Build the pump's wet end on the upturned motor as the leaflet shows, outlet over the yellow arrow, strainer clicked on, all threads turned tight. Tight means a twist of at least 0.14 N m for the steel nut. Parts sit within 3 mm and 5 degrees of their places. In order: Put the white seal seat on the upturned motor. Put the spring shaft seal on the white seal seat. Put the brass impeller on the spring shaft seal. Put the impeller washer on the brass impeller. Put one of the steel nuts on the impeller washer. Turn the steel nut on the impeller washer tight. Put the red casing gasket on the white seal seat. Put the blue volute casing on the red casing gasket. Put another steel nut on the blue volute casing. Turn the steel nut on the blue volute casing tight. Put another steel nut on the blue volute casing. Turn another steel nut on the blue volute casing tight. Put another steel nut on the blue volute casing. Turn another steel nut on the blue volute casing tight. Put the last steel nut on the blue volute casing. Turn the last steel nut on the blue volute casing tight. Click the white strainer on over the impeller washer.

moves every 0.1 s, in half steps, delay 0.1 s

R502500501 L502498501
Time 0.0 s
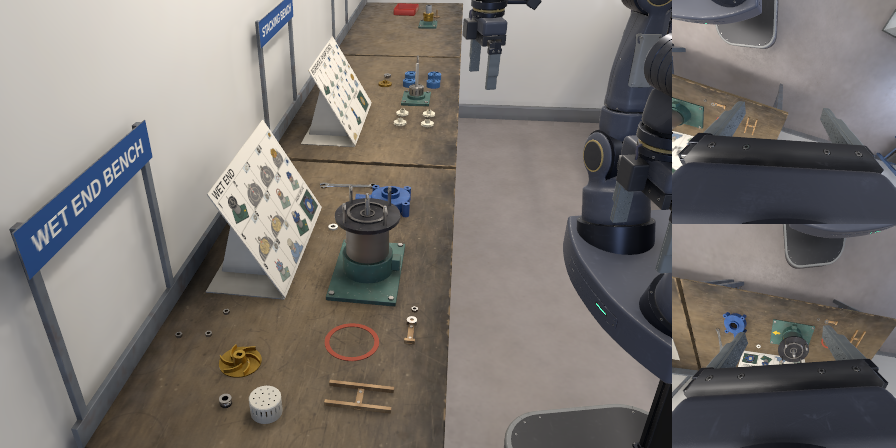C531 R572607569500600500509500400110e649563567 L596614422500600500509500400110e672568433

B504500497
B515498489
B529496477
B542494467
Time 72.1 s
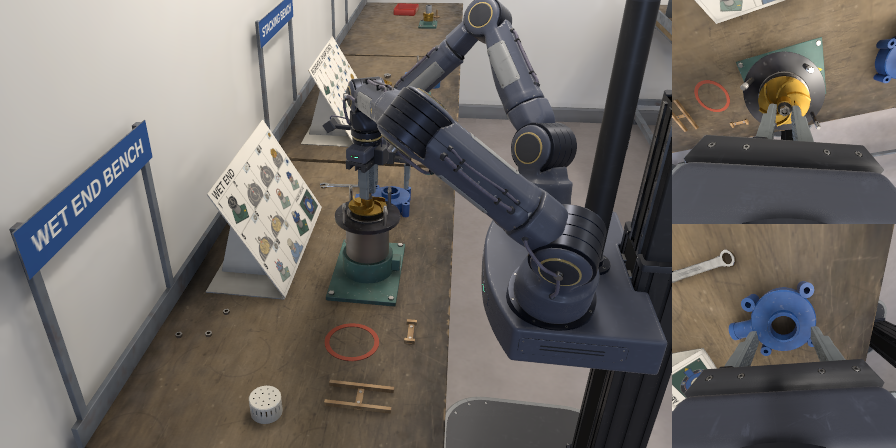C531 R531704636500600500596500472076e587591628 L512668558500600500541500591021e529594482

L501498498500380500500
L501498498500380500500
L503498497500380500500
L503498497500380500500
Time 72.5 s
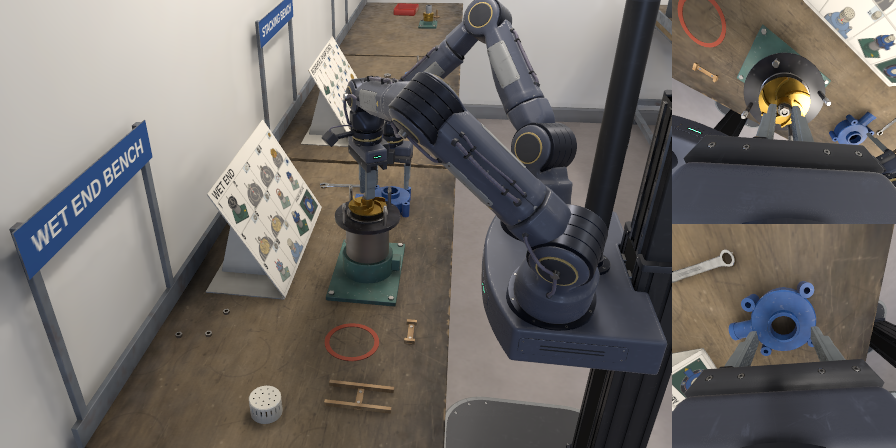C531 R531704636500600500596500472076e587591628 L512668558500600500456500590021e533589485

L501498498500382500500
L501498498500380500500
L501498498500380500500
L503498497500380500500
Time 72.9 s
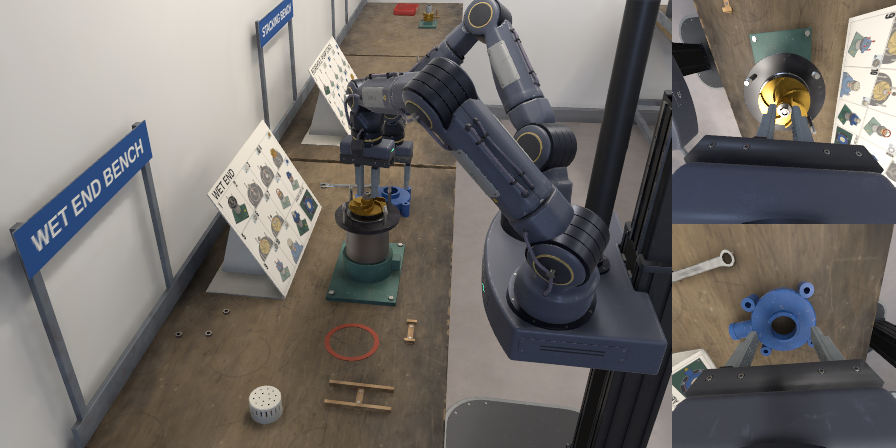C531 R531704636500600500596500472076e587591628 L512668558500600500403500525021e539585488

L503500497500382500500e519488515
L503498497500382500500
L500498497500380500500
L501498498500380500500
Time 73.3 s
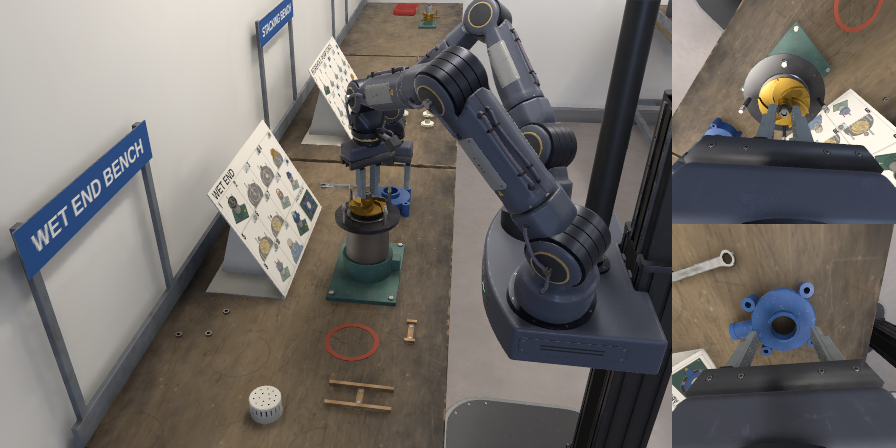C531 R531704636500600500596500472076e586591628 L512668558500600500419500441021e544581491

L501498498500382500500
L503498497500382500500
L503498497500380500500
L503498497500382500500
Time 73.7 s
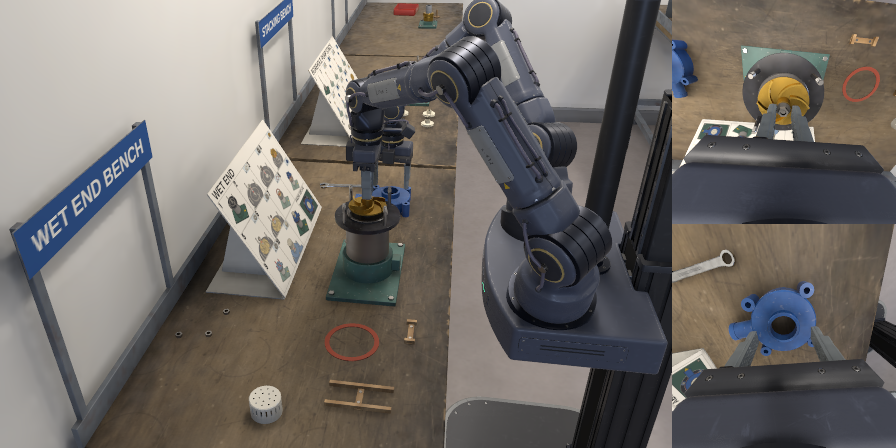C531 R531704636500600500596500472076e586591628 L512668558500600500493500400021e550579496

L501498498500380500500
L501500498500380500500
L501500498500378500500
L503498497500380500500
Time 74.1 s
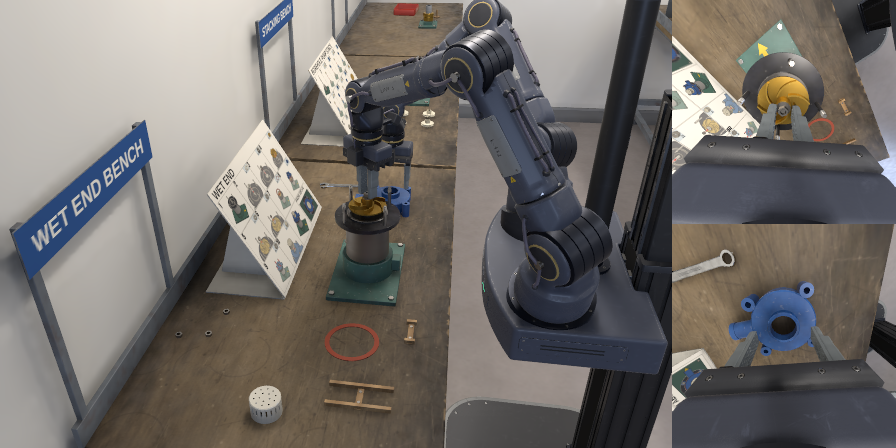C531 R531704636500600500596500472076e586591628 L512668558500600500572500430021e555578501

L503498497499388502488
L503500497499430502500
hold
L500498497502496501500
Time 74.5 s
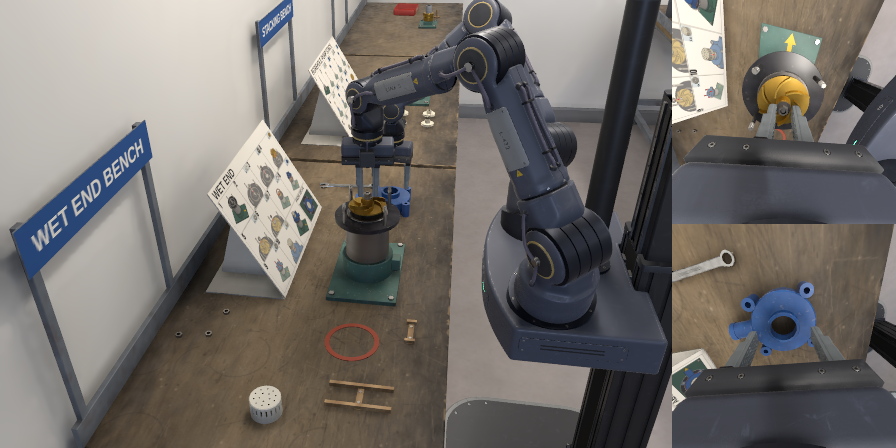C531 R531704636500600500596500472076e586591628 L512668558500600500600500497021e561577505

hold
hold
hold
hold
L503498497500548500500
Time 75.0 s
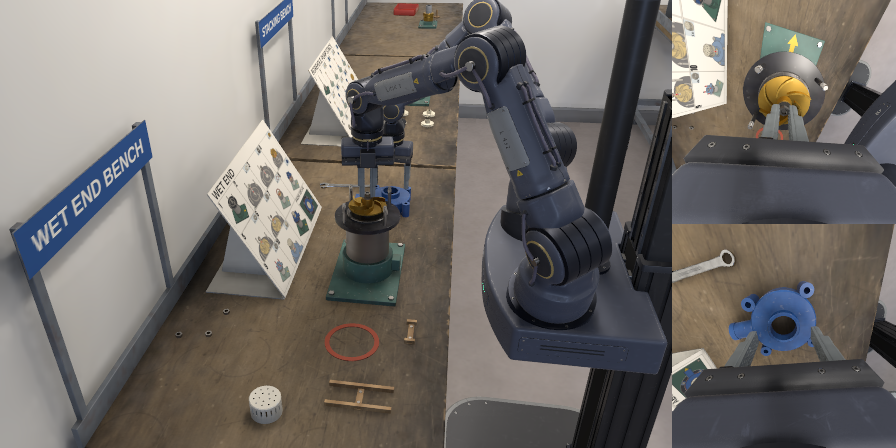C531 R531704636500600500596500472076e586591628 L512668558500600500600500498012e561577505

L503498497500596500500
L503498497500618500500
L503498497498622499500
L505498497498620499500
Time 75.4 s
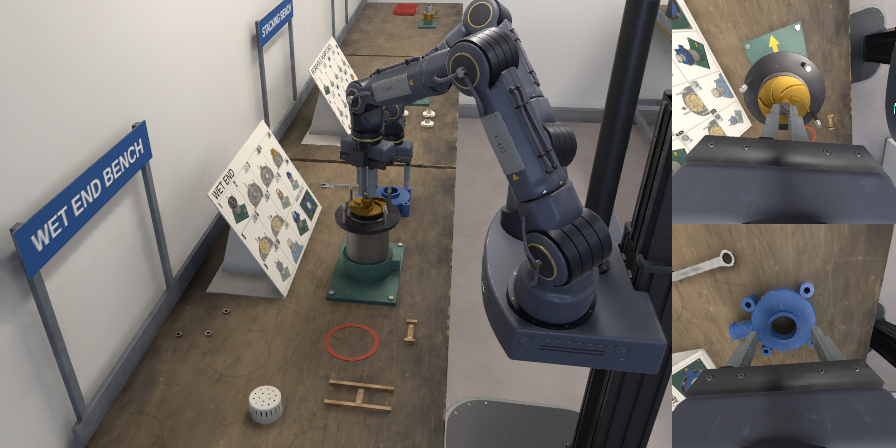C531 R531704636500600500596500472076e586591628 L511668558499600500578501438012e557577502

L505498497501620498500
L505498497500620497500e463512472
L505498497498620499500
L504498495498622499500
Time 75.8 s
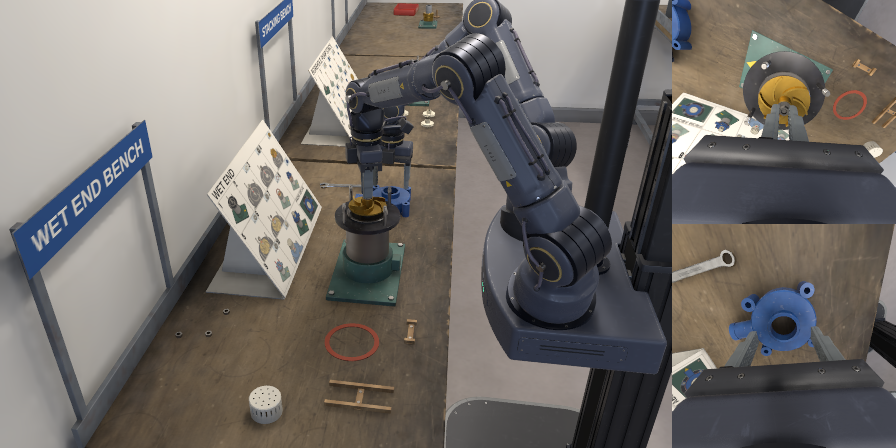C531 R531704636500600500596500472076e587591628 L511668558500600500503500400012e551578497

L505498494498622499500
L505498494498622499500
L505498494498620499500
L505498494498622499500
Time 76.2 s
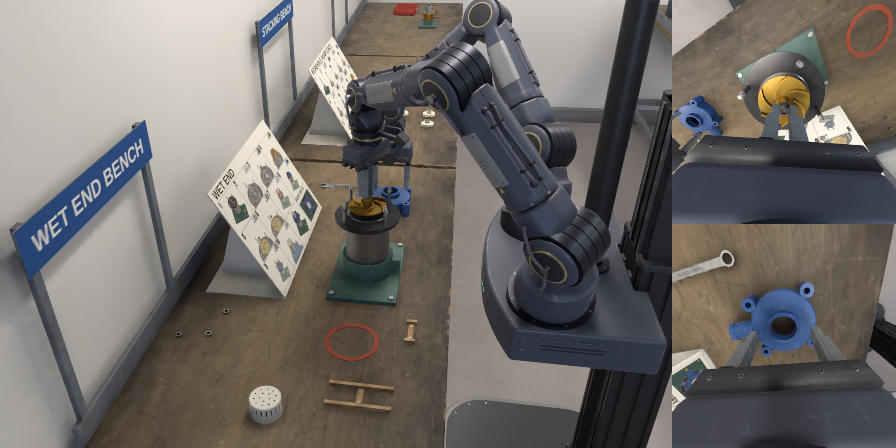C531 R531704636500600500596500472076e587591628 L511668558499600500425500433012e545581492

L505498494498622499500
L504498493498622499500
L504498493498622499500
L504498493498622499500
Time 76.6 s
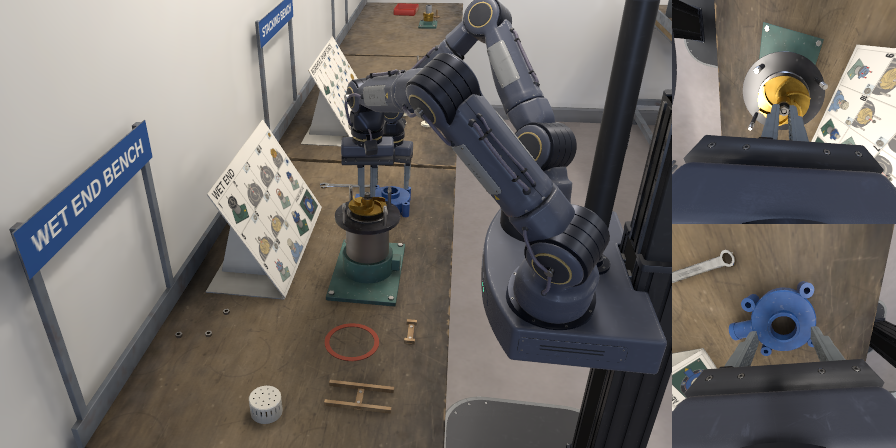C531 R531704636500600500596500472076e587591628 L512668558500600501401500516012e540584489

L502498494500618500500
L502498494500620500500
L502498494499620502500
L501498493499622502500e469528487
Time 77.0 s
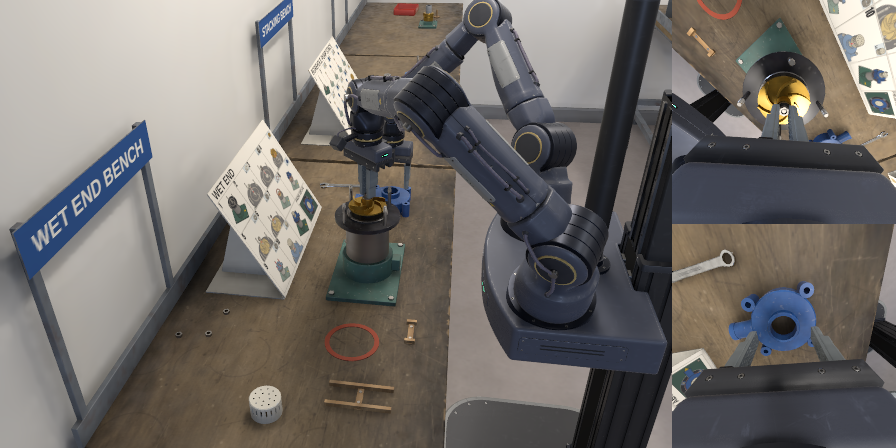C531 R531704636500600500596500472076e587591628 L512668558500600501448499585012e535588485

L501498493500620500500
L501498496498622499500
L501498496500612500510
L501498496500570500509
